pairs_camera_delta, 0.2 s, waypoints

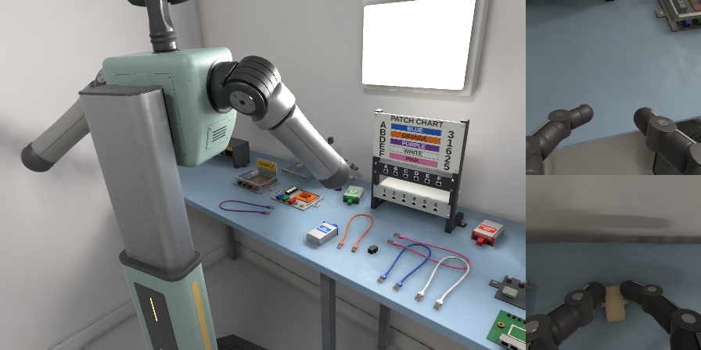R 307 -15 1495, 59 49 65, 70 9 -71, 11, tips 0 -15 145, 23 91 138, 0 13 147, -23 90 138. L -438 -86 1510, 67 45 58, 49 32 -81, 34, tips 0 27 145, 23 -96 135, 0 -25 147, -23 -100 131. Base. Camera 660, -9 -91 -40

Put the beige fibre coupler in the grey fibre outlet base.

R: position x=-31 y=-1 z=-28 rotation rx=+0.0 ry=+0.9 rz=+0.4 grip=-11 thumb thumb_x=+0 thumb_y=+5 thumb_z=-2 index index_x=+0 index_y=+0 index_z=+1 middle middle_x=+0 middle_y=-7 middle_z=-3 ring ring_x=+0 ring_y=+0 ring_z=+1 | L: position x=-1 y=+0 z=-1 grip=+1 thumb thumb_x=+0 thumb_y=+0 thumb_z=+0 index index_x=+0 index_y=-4 index_z=-4 middle middle_x=+0 middle_y=+0 middle_z=+0 ring ring_x=+0 ring_y=-3 ring_z=-3 | base forward=+0 left=+0 turn_left=+0.0
